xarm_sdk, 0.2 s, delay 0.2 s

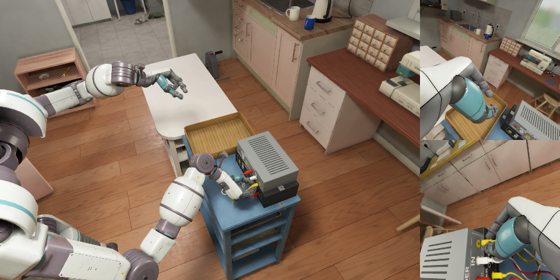R 793 -71 133, 84 13 -53, -12 -90 -42, 0, tips 19 44 153, 25 72 156, 9 56 78. L 629 290 440, 56 -47 -68, -64 -77 0, 9, tips 21 -38 153, 23 -79 155, 9 -55 93. Base. Camera 455 -670 1113, 20 68 -71, 93 -35 -7
right.set_servo_cartesian([793.4, -71.2, 133.0, -141.4, -47.6, -38.4])
right.set_gripper_position(0)
right.move_thumb(18.7, 44.3, 153.2)
right.move_index(24.7, 71.8, 155.6)
right.move_middle(9.2, 55.9, 78.0)
left.set_servo_cartesian([629.4, 290.2, 439.8, 180.0, -47.1, -39.5])
left.set_gripper_position(63)
left.move_thumb(21.3, -37.6, 152.9)
left.move_index(23.3, -79.0, 154.8)
left.move_middle(8.9, -54.6, 92.6)
base.move(0.0, 0.0, 0.0)

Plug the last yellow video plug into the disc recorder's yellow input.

right.set_servo_cartesian([797.9, -70.9, 132.1, -140.7, -46.8, -38.8])
right.move_thumb(22.2, 59.5, 149.3)
right.move_index(26.0, 56.7, 150.4)
right.move_middle(9.1, 56.0, 78.4)
left.set_servo_cartesian([630.0, 290.3, 439.3, 179.9, -47.0, -39.4])
left.set_gripper_position(66)
left.move_thumb(21.2, -37.7, 153.0)
left.move_index(23.5, -78.9, 154.5)
left.move_middle(8.9, -54.7, 92.6)
base.move(0.1, 0.0, 0.0)
